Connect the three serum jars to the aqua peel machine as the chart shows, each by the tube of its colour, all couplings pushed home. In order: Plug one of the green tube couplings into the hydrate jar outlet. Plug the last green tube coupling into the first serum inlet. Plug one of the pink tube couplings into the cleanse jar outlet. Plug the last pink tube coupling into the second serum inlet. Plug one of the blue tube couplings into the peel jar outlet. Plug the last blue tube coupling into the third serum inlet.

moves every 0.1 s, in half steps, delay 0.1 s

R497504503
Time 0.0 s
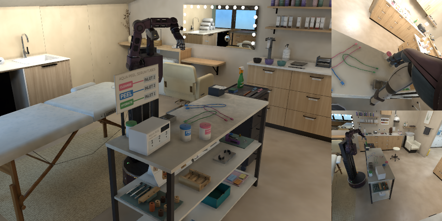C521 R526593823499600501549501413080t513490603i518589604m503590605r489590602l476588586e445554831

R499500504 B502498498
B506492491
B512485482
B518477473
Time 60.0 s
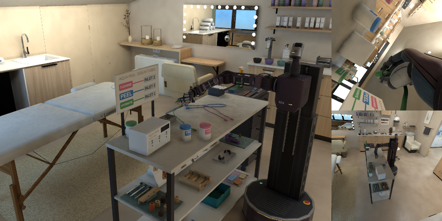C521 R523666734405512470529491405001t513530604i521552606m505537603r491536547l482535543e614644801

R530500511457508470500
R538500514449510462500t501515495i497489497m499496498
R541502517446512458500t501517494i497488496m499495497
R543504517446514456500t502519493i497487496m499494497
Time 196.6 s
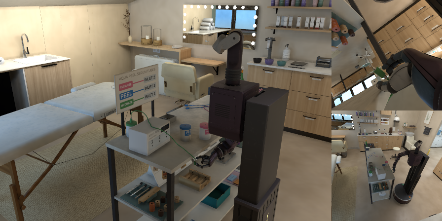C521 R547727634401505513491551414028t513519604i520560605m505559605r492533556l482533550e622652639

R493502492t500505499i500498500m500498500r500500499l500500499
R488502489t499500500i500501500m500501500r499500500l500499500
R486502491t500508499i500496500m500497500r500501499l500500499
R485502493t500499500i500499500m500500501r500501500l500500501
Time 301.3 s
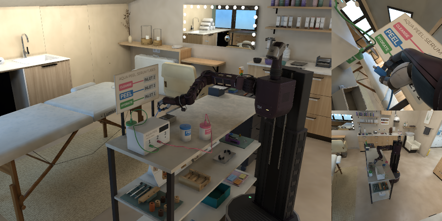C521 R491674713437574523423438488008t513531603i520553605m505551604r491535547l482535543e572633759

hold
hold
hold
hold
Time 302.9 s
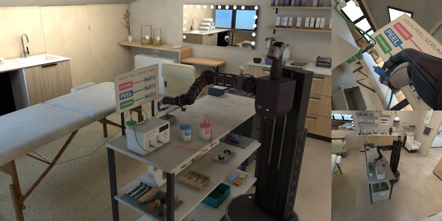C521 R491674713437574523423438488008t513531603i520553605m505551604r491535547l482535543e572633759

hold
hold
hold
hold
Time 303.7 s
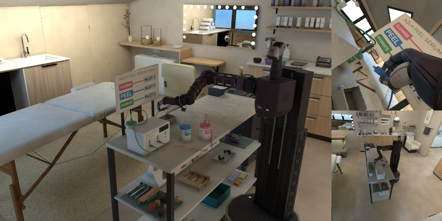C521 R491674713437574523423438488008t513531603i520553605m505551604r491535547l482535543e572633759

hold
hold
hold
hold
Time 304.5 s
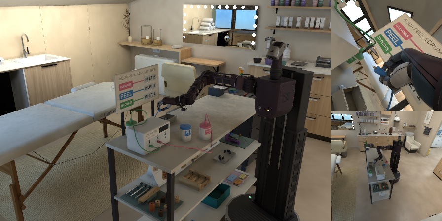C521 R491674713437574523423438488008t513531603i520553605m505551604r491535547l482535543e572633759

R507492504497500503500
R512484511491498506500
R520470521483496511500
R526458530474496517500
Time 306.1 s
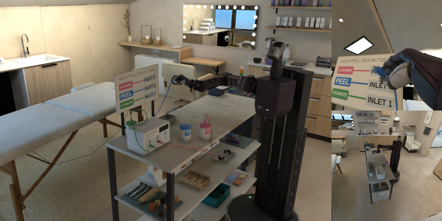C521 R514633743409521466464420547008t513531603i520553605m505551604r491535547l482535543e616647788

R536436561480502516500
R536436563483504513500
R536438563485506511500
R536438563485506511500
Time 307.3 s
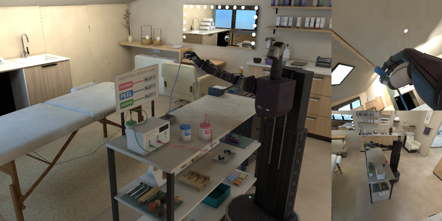C521 R536594784405486473489434575008t513531603i520553605m505551604r491535547l482535543e636649790

R534438560485504511500
R533440558488506510500
R528448553490506510500
R524456542490504508500
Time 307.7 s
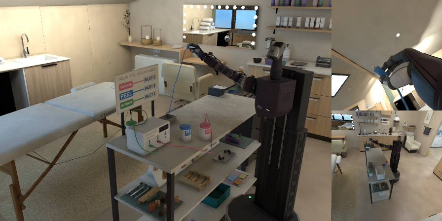C521 R542583796405477478495441581008t513531603i520553605m505551604r491535547l482535543e639645791

R517468528492504507500
R511478517
R505488507
hold
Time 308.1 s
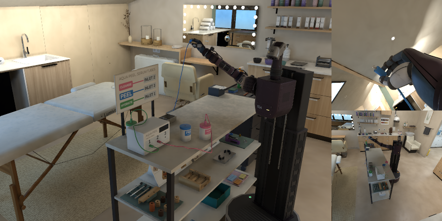C521 R545578801405474480498444583008t513531603i520553605m505551604r491535547l482535543e639643791

hold
hold
hold
R499500494
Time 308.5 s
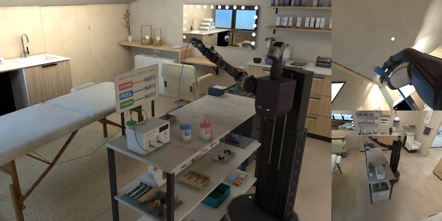C521 R545578802405474480498444583008t513531603i520553605m505550604r491535547l482535543e639643791

R496500491e502498500
hold
hold
hold
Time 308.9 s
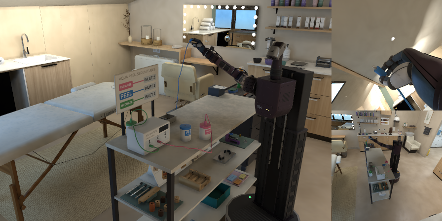C521 R544578801405474480498444583008t513531603i520553605m505550604r491535547l482535543e639643791

hold
hold
hold
hold
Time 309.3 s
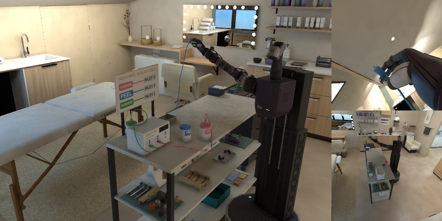C521 R544578801405474480498444583008t513531603i520553605m505550604r491535547l482535543e639643791

hold
hold
hold
hold
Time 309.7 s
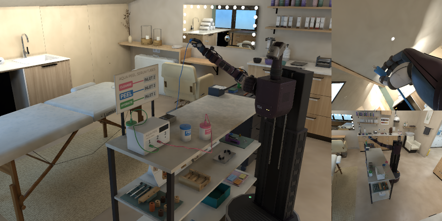C521 R544578801405474480498444583008t513531603i520553605m505550604r491535547l482535543e639643791

hold
hold
hold
hold
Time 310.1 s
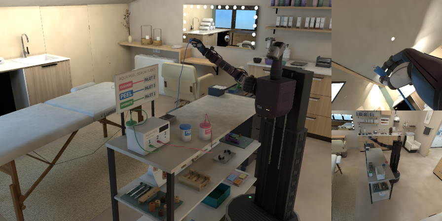C521 R544578801405474480498444583008t513531603i520553605m505550604r491535547l482535543e639643791

hold
hold
hold
hold
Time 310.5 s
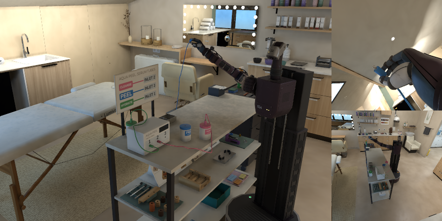C521 R544578801405474480498444583008t513531603i520553605m505550604r491535547l482535543e639643791

hold
hold
hold
hold
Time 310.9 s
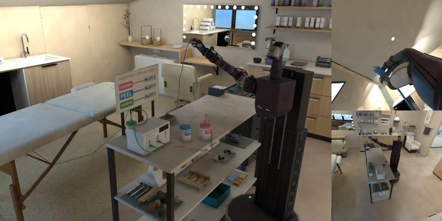C521 R544578801405474480498444583008t513531603i520553605m505550604r491535547l482535543e639643791

hold
hold
hold
hold
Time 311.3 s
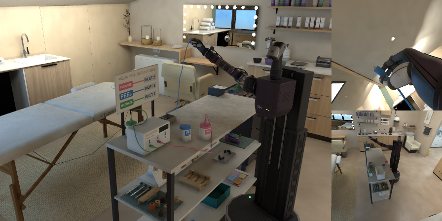C521 R544578801405474480498444583008t513531603i520553605m505550604r491535547l482535543e639643791

hold
hold
hold
hold
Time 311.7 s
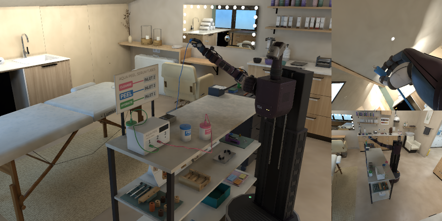C521 R544578801405474480498444583008t513531603i520553605m505550604r491535547l482535543e639643791

hold
hold
hold
hold
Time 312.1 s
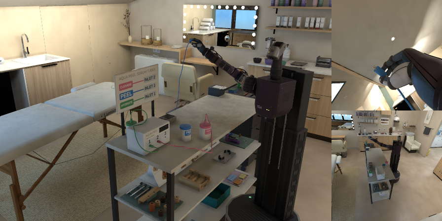C521 R544578801405474480498444583008t513531603i520553605m505550604r491535547l482535543e639643791

hold
hold
hold
hold
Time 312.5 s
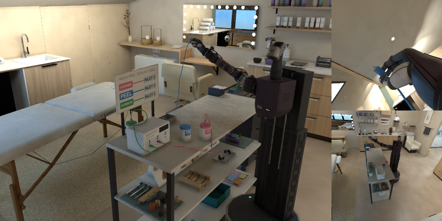C521 R544578801405474480498444583008t513531603i520553605m505550604r491535547l482535543e639643791

hold
hold
hold
hold
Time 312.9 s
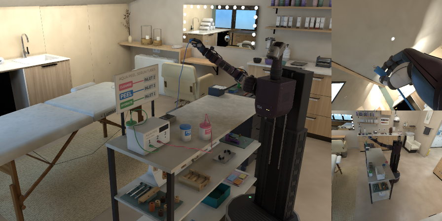C521 R544578801405474480498444583008t513531603i520553605m505550604r491535547l482535543e639643791

hold
hold
hold
hold
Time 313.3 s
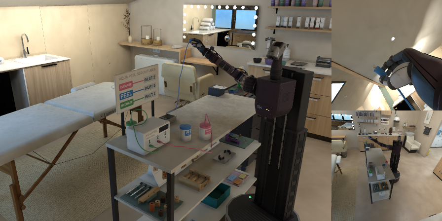C521 R544578801405474480498444583008t513531603i520553605m505550604r491535547l482535543e639643791

hold
hold
hold
hold
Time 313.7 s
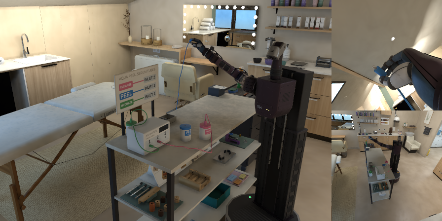C521 R544578801405474480498444583008t513531603i520553605m505550604r491535547l482535543e639643791

hold
hold
hold
hold
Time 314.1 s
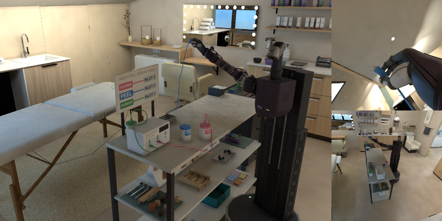C521 R544578801405474480498444583008t513531603i520553605m505550604r491535547l482535543e639643791

hold
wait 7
B498505500
B493515499
B488527497
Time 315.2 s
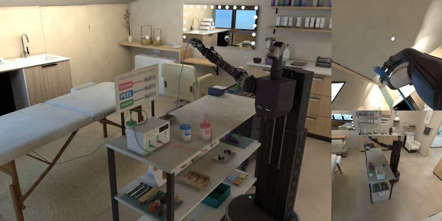C521 R545579800405474480498444583008t513531603i520553605m505550604r491535547l482535543e642642790

B484537496
B480546496
B477552496
B475557495
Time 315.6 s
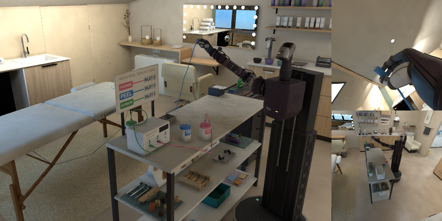C521 R562578791405474481499444583008t513531603i520553605m505550604r491535547l482535543e660642779

B474560495
B474559495
B475556495
B477551495
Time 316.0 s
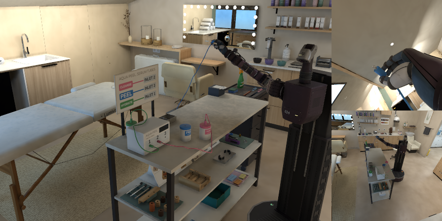C521 R588578777405474483500444583008t513531603i520553605m505551604r491535547l482535543e685643764

B481544496
B485535497
B489524498
B494514499
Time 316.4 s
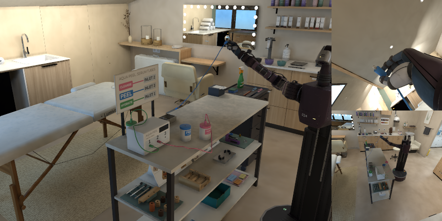C521 R605578768405474484501444583008t513531603i520553605m505551604r491535547l482535543e699643754

hold
hold
hold
hold
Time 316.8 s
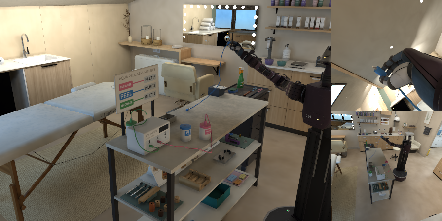C521 R605578767405474484501444583008t513531603i520553605m505551604r491535547l482535543e700643754

hold
hold
hold
hold
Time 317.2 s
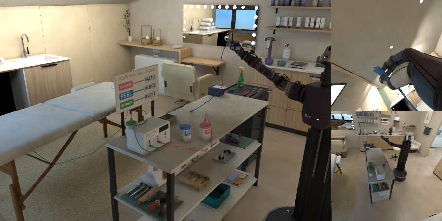C521 R606578767405474484501444583008t513531603i520553605m505551604r491535547l482535543e701643754

hold
hold
hold
hold
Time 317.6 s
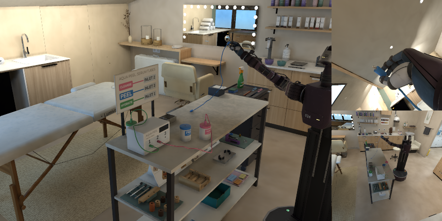C521 R606578767405474484501444583008t513531603i520553605m505551604r491535547l482535543e701643754

hold
hold
hold
hold
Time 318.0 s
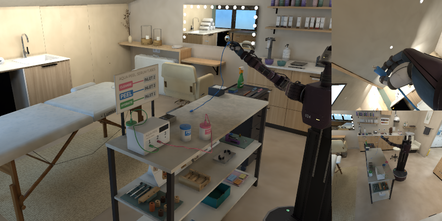C521 R606578767405474484501444583008t513531603i520553605m505551604r491535547l482535543e701643754

hold
hold
hold
hold
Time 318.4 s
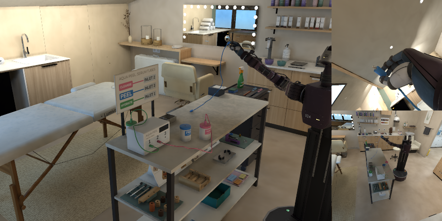C521 R606578767405474484501444583008t513531603i520553605m505551604r491535547l482535543e701643754

hold
hold
hold
R501492496502502500500
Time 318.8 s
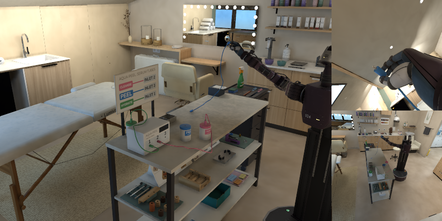C521 R606578767405474484501444583008t513531603i520553605m505551604r491535547l482535543e701643754

R505482497503504503500
R507468495505508503500
R511456496507512504500
R513444497509518506500
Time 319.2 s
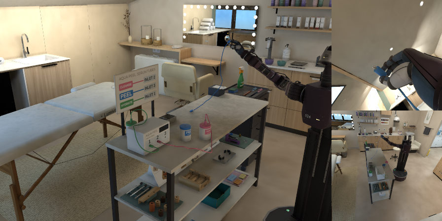C521 R607574767405473487505442581008t513531603i520553605m505551604r491535547l482535543e700640754

R515432497510520508500
R517424497510522508500
R515424495513522507500
R510434492515522505500e480464500
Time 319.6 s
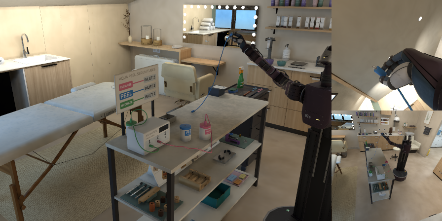C521 R610560768405469498519437575008t513531603i520553605m505550604r491535547l482535543e696633754

R501448486518518504500e484466499
R487466477521514498500e484476499
R475484466524512495500
R460502457529508490500
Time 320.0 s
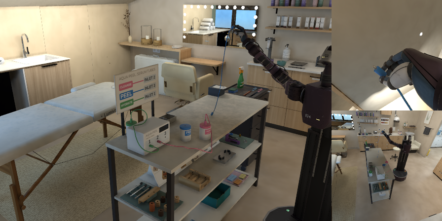C521 R609551765405469506528426562008t513531603i520553605m505550604r491535547l482535543e693627754

R451516451532506484500
R446524448532504482500
R444526445532504482500
R444526445532504482500e484482497
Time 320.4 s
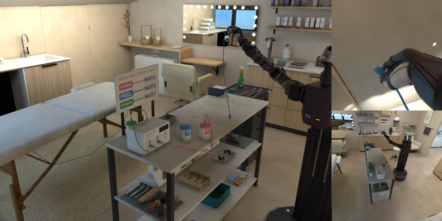C521 R599555755402479503521412543008t513531603i520553605m505550604r491535547l482535543e689626754

R446524448532504482500e482482496
R455520454528504483500e484484497
R463516461523502487500e484488497
R473512472516502491500
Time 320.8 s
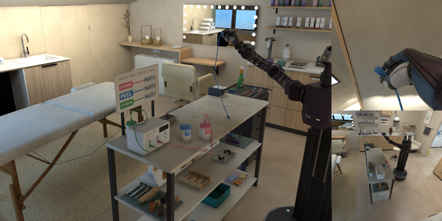C521 R589560747401489503512404525008t513531603i520553605m505550604r491535547l482535543e686622753

R483508482509500494500
R492504490505500497500
hold
hold
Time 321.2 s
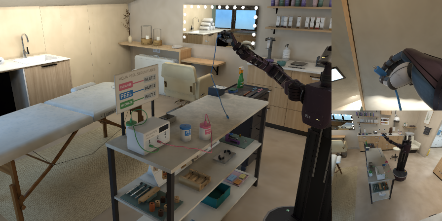C521 R587562745400491503509403521008t513531603i520553605m505550604r491535547l482535543e685622753

hold
hold
hold
hold
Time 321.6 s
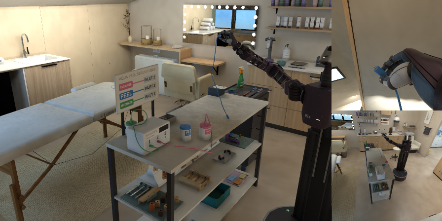C521 R587562745400491503509403521008t513531603i520553605m505550604r491535547l482535543e685622753

hold
hold
hold
hold
